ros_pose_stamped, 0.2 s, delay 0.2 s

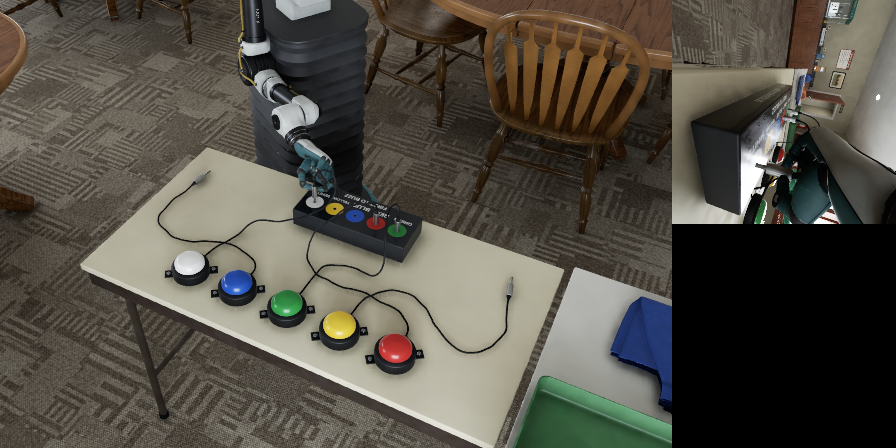R 543 -299 96, 64 -56 -52, 68 73 5, 3, tips 17 34 106, 18 58 108, 6 45 62, -10 43 56, -22 42 51. Base. Camera 1786 -992 1315, -62 38 -68, 52 85 0
pose: {position: {x: 0.5425, y: -0.2992, z: 0.0956}, orientation: {x: 0.332, y: 0.807, z: -0.160, w: 0.461}}
gripper: {position: 0.0027}
thumb: {thumb_x: 0.0168, thumb_y: 0.0338, thumb_z: 0.1060}
index: {index_x: 0.0183, index_y: 0.0581, index_z: 0.1080}
middle: {middle_x: 0.0062, middle_y: 0.0449, middle_z: 0.0624}
ring: {ring_x: -0.0103, ring_y: 0.0431, ring_z: 0.0560}
little: {little_x: -0.0218, little_y: 0.0420, little_z: 0.0508}
base: {forward: 0.0000, left: 0.0000, turn_left: 0.000}

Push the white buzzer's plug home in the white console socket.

pose: {position: {x: 0.5415, y: -0.2995, z: 0.0884}, orientation: {x: 0.332, y: 0.809, z: -0.160, w: 0.459}}
gripper: {position: 0.0000}
thumb: {thumb_x: 0.0185, thumb_y: 0.0399, thumb_z: 0.1030}
index: {index_x: 0.0193, index_y: 0.0522, index_z: 0.1041}
middle: {middle_x: 0.0062, middle_y: 0.0439, middle_z: 0.0654}
ring: {ring_x: -0.0103, ring_y: 0.0421, ring_z: 0.0580}
little: {little_x: -0.0211, little_y: 0.0411, little_z: 0.0514}
